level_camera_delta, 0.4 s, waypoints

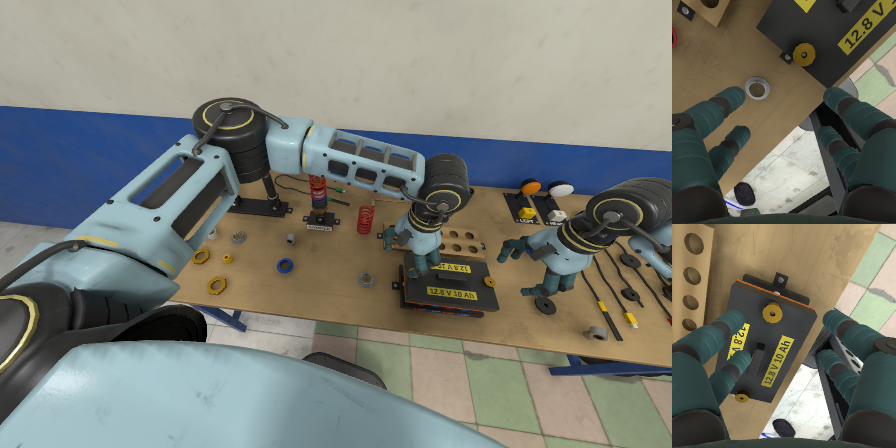R 400 455 197, 0 100 0, 24 0 -97, 60, tips 19 -38 132, 19 38 132, -19 38 131, -19 -37 131. L 157 454 236, 1 100 0, 52 -1 -86, 59, tips 19 38 131, 19 -38 131, -19 -38 131, -19 38 131. Base. Camera 1446, 0 81 58, 100 0 0

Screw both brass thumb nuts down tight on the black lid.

R560481479500476499501t500499499i500501499m500500500r500500499 L438482521500422501501t500500500i500500500m500500500r500500499 B500500500
